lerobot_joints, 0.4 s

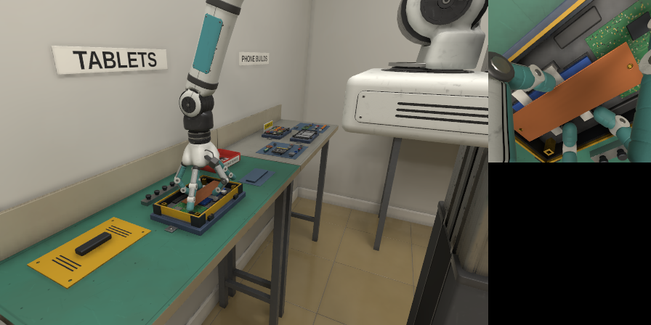R joints -4 55 105 1 23 3, 541 37 38, -4 0 -100, 100 0 -4, 58, tips 0 -37 136, 110 -36 132, 22 30 138, -22 30 138, -108 -35 133. Torso joints 866. Base. Camera 105 640 401, 43 -83 -35, -89 -46 1
{"j1.pos": -4.2, "j2.pos": 54.8, "j3.pos": 104.6, "j4.pos": 0.8, "j5.pos": 22.5, "j6.pos": 3.3, "grip.pos": 37, "thumb_x.pos": 0.0, "thumb_y.pos": -36.9, "thumb_z.pos": 136.2, "index_x.pos": 109.8, "index_y.pos": -35.5, "index_z.pos": 132.1, "middle_x.pos": 21.7, "middle_y.pos": 30.0, "middle_z.pos": 138.4, "ring_x.pos": -21.5, "ring_y.pos": 29.8, "ring_z.pos": 138.4, "little_x.pos": -108.5, "little_y.pos": -35.2, "little_z.pos": 133.2, "t1.pos": 866.0, "forward.pos": 0.0, "left.pos": 0.0, "turn_left.pos": 0.0}

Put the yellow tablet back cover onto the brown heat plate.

{"j1.pos": -5.7, "j2.pos": 49.8, "j3.pos": 105.9, "j4.pos": 0.8, "j5.pos": 26.1, "j6.pos": 4.9, "grip.pos": 25, "thumb_x.pos": 0.0, "thumb_y.pos": -26.4, "thumb_z.pos": 132.3, "index_x.pos": 112.8, "index_y.pos": -36.5, "index_z.pos": 129.1, "middle_x.pos": 15.2, "middle_y.pos": 21.3, "middle_z.pos": 132.6, "ring_x.pos": -16.0, "ring_y.pos": 21.1, "ring_z.pos": 132.6, "little_x.pos": -112.5, "little_y.pos": -36.2, "little_z.pos": 129.2, "t1.pos": 866.0, "forward.pos": -0.1, "left.pos": 0.1, "turn_left.pos": 0.0}
